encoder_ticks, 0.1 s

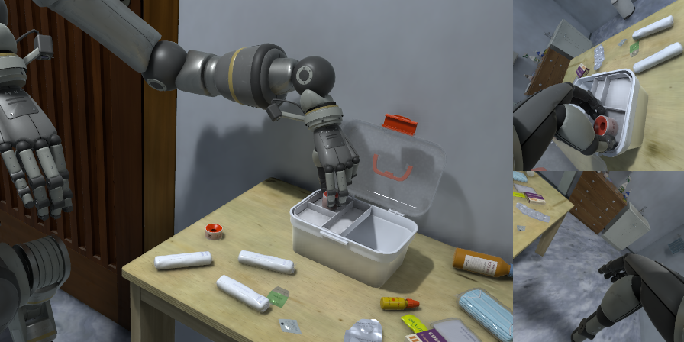R joints 110 27 -85 123 -134 97 -89, 599 2 235, 0 0 -100, 100 0 0, 81, tips 13 -10 103, 18 89 104, 3 90 105, -11 90 102, -24 88 86. L joints 41 45 10 82 61 -70 -48, 653 490 84, 9 15 -99, -86 51 0, 31, tips 13 -17 104, 20 -60 105, 5 -61 105, -8 -35 48, -18 -35 44. Torso joints 141. Camera 1186 -281 585, -60 66 -45, 71 70 8
3303,2353,1077,3448,527,3155,1041,81,13,-10,103,18,89,104,3,90,105,-11,90,102,-24,88,86,2509,2562,2166,2983,2747,1255,1498,31,13,-17,104,20,-60,105,5,-61,105,-8,-35,48,-18,-35,44,141

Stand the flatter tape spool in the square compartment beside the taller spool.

3303,2353,1077,3448,527,3155,1041,81,13,-10,103,18,89,104,3,90,105,-11,90,102,-24,88,86,2502,2573,2174,3014,2749,1238,1523,32,13,-16,104,20,-62,105,5,-62,105,-8,-34,51,-18,-34,49,141
